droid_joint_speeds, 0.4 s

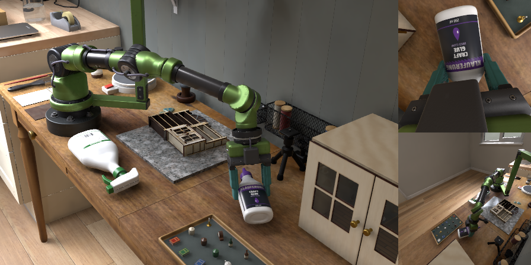R joints -56 73 27 29 -62 80 35, 341 575 47, 28 14 -95, 27 -96 -6, 64. Camera 1289 593 712, -87 -13 -48, -15 99 1

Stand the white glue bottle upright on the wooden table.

[0.31, -0.22, 0.16, -0.06, 0.31, 0.64, -0.36, 0.42]
